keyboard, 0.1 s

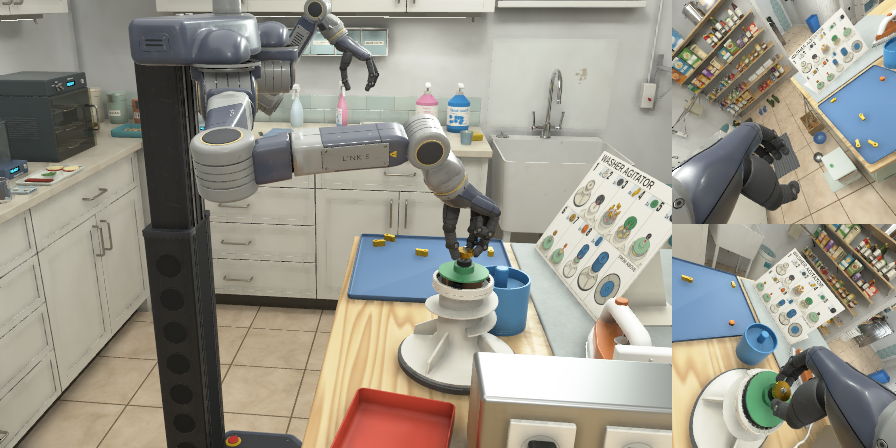R 223 410 1006, 0 100 0, 85 0 53, 22, tips 15 28 124, 23 65 125, 5 66 125, -10 42 56, -22 41 51. L 61 229 1784, 0 100 0, -99 0 11, 40, tips 15 -19 124, 21 -74 125, 4 -75 125, -12 -75 122, -27 -77 109. Base. Camera 635, 0 34 94, 100 0 0

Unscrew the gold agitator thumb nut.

R> q11 x15
